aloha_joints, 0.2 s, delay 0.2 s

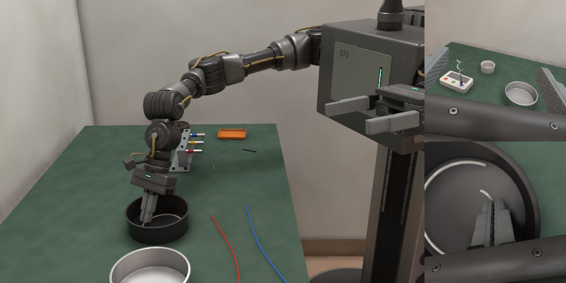R joints 83 8 -89 55 -61 -12 -79, 717 -56 817, 36 23 -90, 53 -85 0, 2. L joints 24 114 -22 144 0 -34 -76, 485 399 1196, 98 -16 -7, -17 -98 -13, 110. Torso joints 657. Base. Camera 914 895 1435, -34 -85 -40, -92 39 -3
[0.420, 1.992, -0.392, 2.511, -0.002, -0.598, -1.319, 1.00, 1.442, 0.139, -1.549, 0.965, -1.067, -0.207, -1.381, 0.02, 0.657, 0.000, 0.000, 0.000]

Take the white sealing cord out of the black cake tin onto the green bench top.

[0.421, 1.993, -0.392, 2.511, -0.001, -0.598, -1.319, 1.00, 1.456, 0.141, -1.542, 0.974, -1.085, -0.204, -1.371, 0.00, 0.657, 0.000, 0.000, 0.000]
